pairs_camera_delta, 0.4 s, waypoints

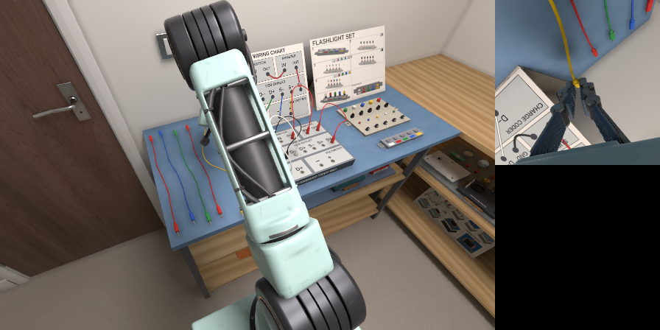R -158 -170 938, -32 -12 94, -93 -13 -33, 10. Base. Camera 683, 0 -66 -75

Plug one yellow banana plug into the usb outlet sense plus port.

position x=+80 y=+0 z=-70 rotation rx=-13.6 ry=-2.3 rz=+30.4 grip=-5 | base forward=+0 left=+0 turn_left=+0.0
